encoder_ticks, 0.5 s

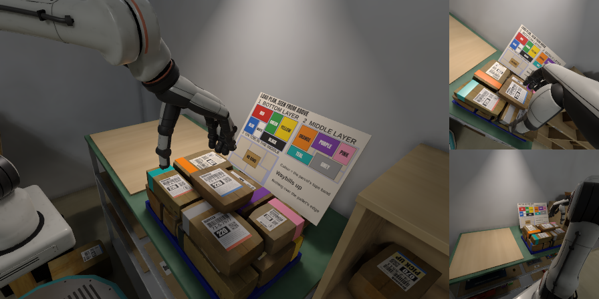R joints 61 -3 96 9 79 -83, 402 -378 327, 0 1 -100, 99 -14 0, 117, tips 21 -3 177, 30 135 178, 6 136 178, -18 137 173, -39 137 151. Torso joints 476. Base. Camera 67 -735 625, 68 53 -51, 65 -76 8
2747,2017,3138,2155,2945,1104,117,21,-3,177,30,135,178,6,136,178,-18,137,173,-39,137,151,476,0,0,2048

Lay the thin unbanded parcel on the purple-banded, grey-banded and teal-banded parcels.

done
